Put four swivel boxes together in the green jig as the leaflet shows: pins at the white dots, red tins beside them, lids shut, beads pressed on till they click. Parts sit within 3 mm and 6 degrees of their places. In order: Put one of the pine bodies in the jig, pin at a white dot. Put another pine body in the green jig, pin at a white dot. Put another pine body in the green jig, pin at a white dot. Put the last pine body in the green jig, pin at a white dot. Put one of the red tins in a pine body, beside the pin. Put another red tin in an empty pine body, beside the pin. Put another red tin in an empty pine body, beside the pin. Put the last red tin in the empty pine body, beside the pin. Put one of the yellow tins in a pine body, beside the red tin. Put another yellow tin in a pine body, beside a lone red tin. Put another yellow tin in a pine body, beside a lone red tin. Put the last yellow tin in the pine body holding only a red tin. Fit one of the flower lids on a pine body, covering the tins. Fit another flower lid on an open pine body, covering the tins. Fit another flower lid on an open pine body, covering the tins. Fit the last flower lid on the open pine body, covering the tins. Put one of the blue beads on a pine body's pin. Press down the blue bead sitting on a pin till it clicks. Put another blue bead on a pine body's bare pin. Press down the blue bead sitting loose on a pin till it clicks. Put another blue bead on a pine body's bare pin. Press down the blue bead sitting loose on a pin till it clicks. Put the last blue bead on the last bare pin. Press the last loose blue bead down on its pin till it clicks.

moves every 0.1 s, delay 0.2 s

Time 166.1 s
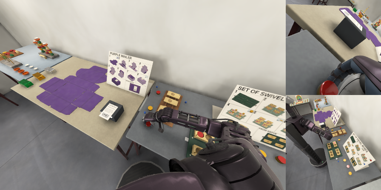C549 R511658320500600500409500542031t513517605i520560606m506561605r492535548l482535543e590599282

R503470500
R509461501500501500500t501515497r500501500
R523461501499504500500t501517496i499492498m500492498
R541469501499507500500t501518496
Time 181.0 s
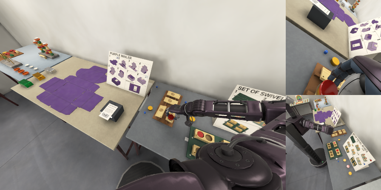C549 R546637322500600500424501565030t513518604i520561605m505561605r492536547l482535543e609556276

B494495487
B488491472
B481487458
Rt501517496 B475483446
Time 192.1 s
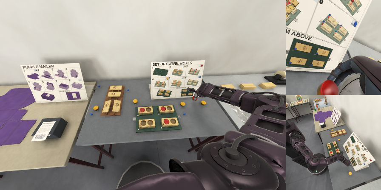C549 R597639363500600501554499584031t513518604i520561605m505561605r491535547l482535542e604562285

R452499477499475501500
R452500478500475500500
R453500478500474500500
R453501477499474501500
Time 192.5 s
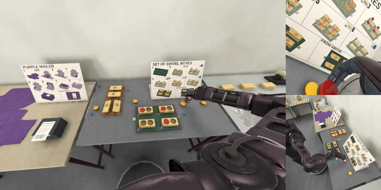C549 R577637353500600500520500598031t513518604i520561605m505561605r492536547l482535542e606560282

R452501477499475501500
R452500477500475501500
R452499477500474500500
R453500478500475500500
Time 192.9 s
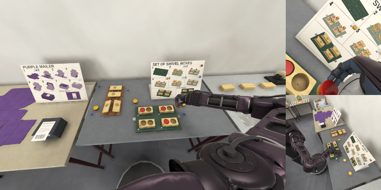C549 R557637344500600500483500599031t513518604i520561605m505561605r492536547l482535542e606561282

R453500478499475500500
R453500477499475501500e491508514
R454500478500475501500
R454499479500475500500
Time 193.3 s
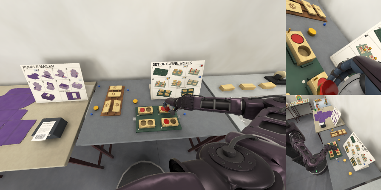C549 R538637335500600500448500585031t513518604i520561605m505561605r492536547l482535542e603565287

R457501479500477500500
R460502481500479500500
R465503484500482500500
R472505487500485500500
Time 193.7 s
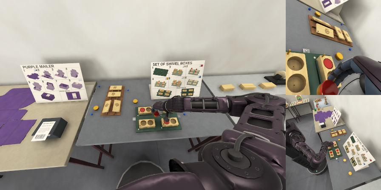C549 R519637326500600500422500562031t513518604i520561605m505561605r492536547l482535542e597570295

R480509490499490500500
R487511493499493500500
R493507496
R497502498
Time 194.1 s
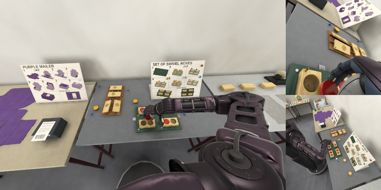C549 R508640321500600500411500545031t513518604i520561605m505561605r492536547l482535542e591575299

hold
hold
R493502498
R487506496501500500500
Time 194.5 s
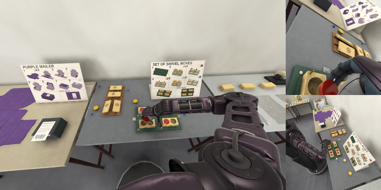C549 R507641320500600500410500544031t513518604i520561605m505561605r492536547l482535542e590575300

R487511496
R491513497
R496513498
R498512498
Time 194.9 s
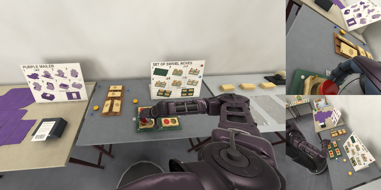C549 R503646319500600500410500544031t513518604i520561605m505561605r492536547l482535542e587580301

R499509499
R499507499t500513497i499493498m500494498
Rt500504500i500498500m500498500
R500501500t500499500i500501500m500501500
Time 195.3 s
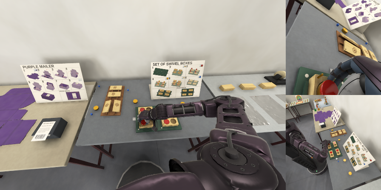C549 R503650319500600500410500544031t513518604i520561605m505561605r492536547l482535542e586582301

Rt500497500i500503500m500503500
Rt500495500i500505500m500505500
Rt500492500i500507500m500508500r500500503l500499503
Rt500492500i500505500m500508500r500499503
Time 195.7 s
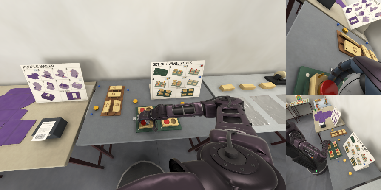C549 R503650319500600500410500544036t513515604i521564605m505564605r492536547l482535542e586582301

Rt499493500i499502500r500498506l501498505
Rt500498500m500504500r500499503l500499502
Rt500499500r500500503l501498503
Rr500500502
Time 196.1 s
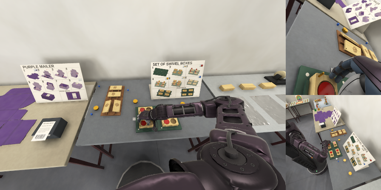C549 R503650319500600501410500544049t512508605i520569605m505572605r492534553l482533547e586582301

Rt500504500i500498500m500499500r500499503l500500503
Rt501511499i500495500m500495500r500500501l500501500
Rt501518498i499491499m500491499r500500498l500501498
Rt500498500i500501500m500498500r500500501l500500501
R499496500i500505500
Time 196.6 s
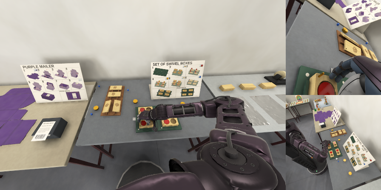C549 R503650319500600500410500544042t512513604i520566605m505569605r492534555l482533549e586582301

R499485500r500500502l500500501
R498475505500502500500t500493500i500505500m500504500l500500501e502485505
R495471516500505500500
R492474530500509500500
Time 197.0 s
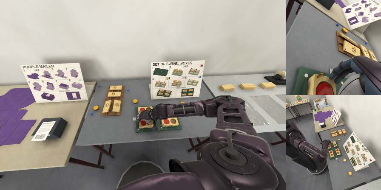C549 R503645320500600500411500545047t512510604i520569605m505569605r492534556l482533550e587579302

R489483544500514500500
R487492552500517500500
R486497556500517500500
R486500555500517500500
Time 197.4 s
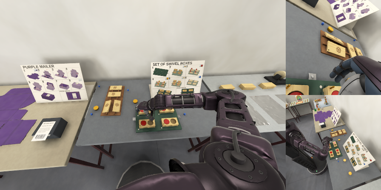C549 R499637334500600500418500558051t512508604i520571605m505571605r492534556l482533550e581577307

R487502551501516500500e471503516
R489505545501515500500
R491510537501512500500
R494515527501509500500
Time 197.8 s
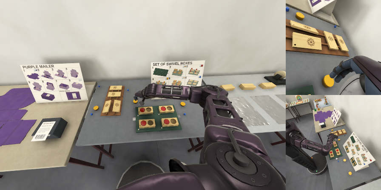C549 R494638359500600499436500577051t512508604i520571605m505571605r492534556l482533550e569579314

R496518516501505500500
R498516507501503500500
R499509502
hold
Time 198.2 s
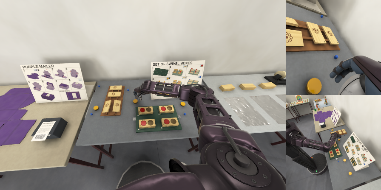C549 R492644367500600499443500582051t512508604i520571605m505571605r492534556l482533550e562583315

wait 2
R500500499
hold
R500500499
R500500499
